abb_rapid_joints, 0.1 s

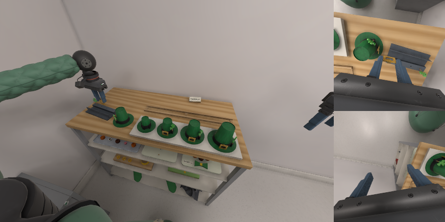R joints 96 82 -79 126 -80 103 -160, 551 -453 217, 0 0 -100, -42 91 0, 89. L joints 79 86 -70 123 94 -99 31, 563 517 159, -1 2 -100, 11 99 1, 33. Torso joints 585. Base. Head 14 39. Camera 140 21 515, 75 19 -64, 25 -97 0
T_ROB_R: MoveAbsJ [95.8,82.3,-79.4,126.4,-79.7,102.5,-159.6], vmax, fine, tool0;
T_ROB_R: g_MoveTo 89.2;
T_ROB_L: MoveAbsJ [79.5,86.2,-69.9,122.9,94.1,-99.1,30.7], vmax, fine, tool0;
T_ROB_L: g_MoveTo 33.1;
Set_torso [585.0];
Set_base [0.0,0.0,0.0];
Set_head [14.3,39.4];

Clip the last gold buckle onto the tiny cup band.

T_ROB_R: MoveAbsJ [95.4,82.3,-79.0,126.5,-79.7,102.5,-159.6], vmax, fine, tool0;
T_ROB_L: MoveAbsJ [83.1,83.4,-73.3,127.0,95.6,-99.0,39.3], vmax, fine, tool0;
T_ROB_L: g_MoveTo 29.3;
Set_base [0.0,-0.1,0.0];
Set_head [14.4,39.4];
